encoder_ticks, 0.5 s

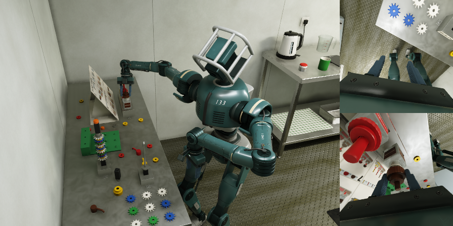R joints 105 116 -103 50 -72 94 -108, 109 -738 158, 29 28 -91, -69 73 0, 46. L joints 96 37 -97 125 -89 84 -107, 343 102 190, 0 0 -100, -25 -97 0, 60. Torso joints 430. Base. Camera 1082 717 1157, -57 -60 -56, -72 69 0
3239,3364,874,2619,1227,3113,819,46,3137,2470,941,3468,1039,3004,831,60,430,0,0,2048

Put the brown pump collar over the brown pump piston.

3253,3363,832,2610,1240,3091,806,64,3137,2470,941,3468,1040,3004,831,60,429,0,0,2048
